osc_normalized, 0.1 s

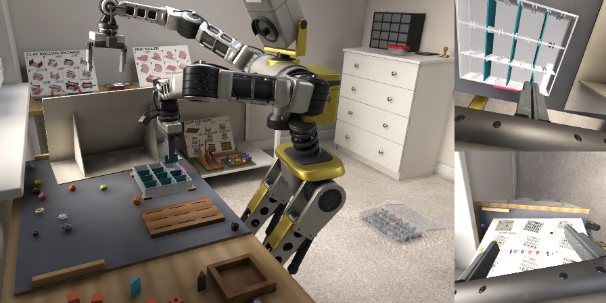R 586 -318 317, 15 0 -99, -88 -45 -13, 110. L 398 -27 78, 0 0 -100, 20 -98 0, 1. Base. Camera 501 1127 551, -23 -90 -37, -97 24 1

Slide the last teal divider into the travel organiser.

[0.000, 0.000, 0.000, 0.000, 0.000, 0.000, -1.00, 0.000, 0.000, -0.004, 0.000, 0.000, 0.000, 1.00, 0.000, 0.000, 0.000]
